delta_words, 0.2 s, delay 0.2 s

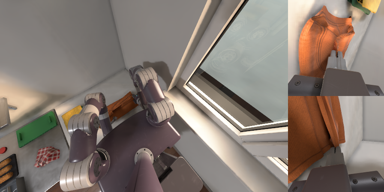R -99 848 421, -51 58 64, -35 -82 45, 2. L -352 850 205, -48 60 64, -38 -80 47, 4. Base. Camera 890, 0 90 45, 100 0 0

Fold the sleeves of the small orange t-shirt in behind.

R right 1 down 3 near 1 tipaway 2 ccw 1 tipleft 2 close 2 L right 1 down 6 near 1 tipaway 2 ccw 1 tipleft 3 close 4 B500500500
